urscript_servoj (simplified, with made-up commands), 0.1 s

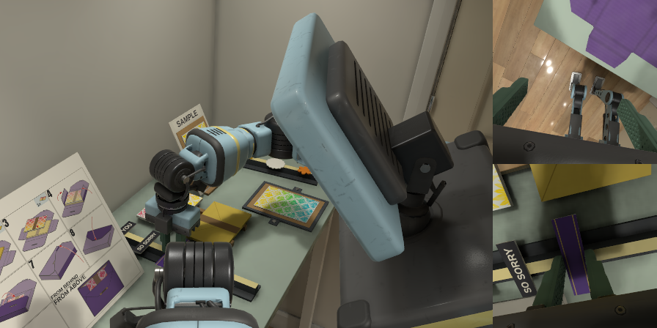R joints 115 45 -84 98 -95 91 160, 540 -238 38, 1 0 -100, -96 29 0, 25. L joints 146 51 -87 126 115 -98 77, 382 202 208, 0 0 -100, 0 -100 0, 110. Torso joints 334. Base. Camera 299 577 795, 9 -84 -53, -99 -15 6
right: servoj([2.0114, 0.7856, -1.4688, 1.7187, -1.6524, 1.5945, 2.7953])
right: rq_move(196)
left: servoj([2.5403, 0.8879, -1.5207, 2.2008, 2.0017, -1.7091, 1.3517])
left: rq_move(0)
set_torso([0.334])
set_base([0.000, 0.000, 0.0000])

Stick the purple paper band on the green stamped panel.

right: servoj([2.0245, 0.8077, -1.4577, 1.7418, -1.6388, 1.6128, 2.7962])
right: rq_move(203)
left: servoj([2.5410, 0.8879, -1.5203, 2.2017, 2.0023, -1.7091, 1.3526])
